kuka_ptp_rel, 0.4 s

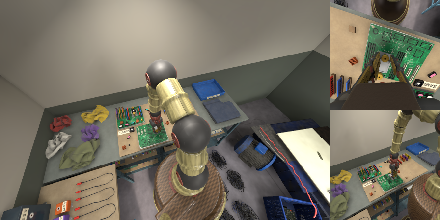R joints 14 20 45 102 0 13 168, 453 -105 86, 0 0 -100, 3 100 0, 33. Torso joints 412. Base. Camera 35 144 1044, 46 -37 -81, -63 -78 0

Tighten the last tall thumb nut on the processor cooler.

PTP_REL {A1 -0.01, A2 -0.03, A3 -0.05, A4 0.02, A5 -0.39, A6 0.13, A7 -24.25}
